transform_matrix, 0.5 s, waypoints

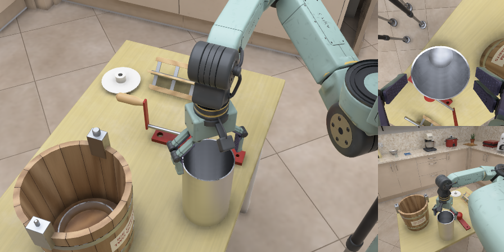R 472 175 190, 0 0 -100, 61 79 0, 120. Base. Camera 222 649 887, 35 -56 -75, -85 -53 0
matrix: -0.791 0.612 0.000 0.472 0.612 0.791 0.000 0.175 0.000 0.000 -1.000 0.190; gripper: 0.120
base: 0.000 0.000 0.000

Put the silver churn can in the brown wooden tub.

matrix: -0.792 0.611 0.001 0.471 0.611 0.792 0.002 0.175 0.000 0.002 -1.000 0.147
